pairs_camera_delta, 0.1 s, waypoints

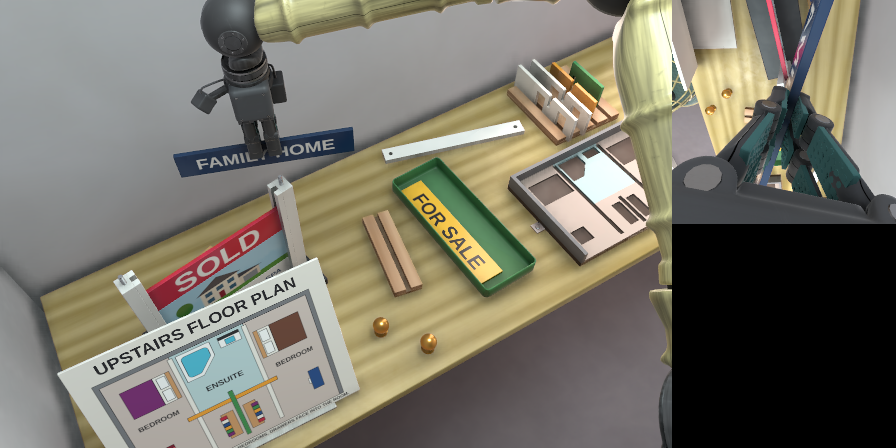R -114 -128 1009, 7 58 81, -15 -80 58, 7. Base. Camera 1144, -6 -58 -81

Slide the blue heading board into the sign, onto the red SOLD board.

position x=-57 y=+45 z=-12 rotation rx=-1.0 ry=-8.2 rz=-10.3 grip=-7
